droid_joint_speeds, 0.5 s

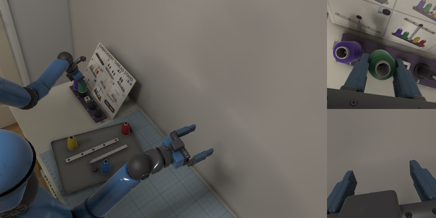R joints 10 8 132 0 -45 0, 614 -309 519, 98 -17 9, -17 -99 0, 94. L joints 35 28 67 10 -76 150, 585 526 112, 36 4 -93, 11 -99 0, 42. Torso joints 771. Base. Camera 111 -554 1198, 52 45 -73, 77 -62 17

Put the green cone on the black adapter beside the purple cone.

[0.00, 0.00, 0.00, 0.00, 0.00, 0.00, 0.00, 0.00, 0.02, -0.26, 0.01, 0.23, -0.04, 0.62, 0.000, 0.000, 0.000, 0.000]
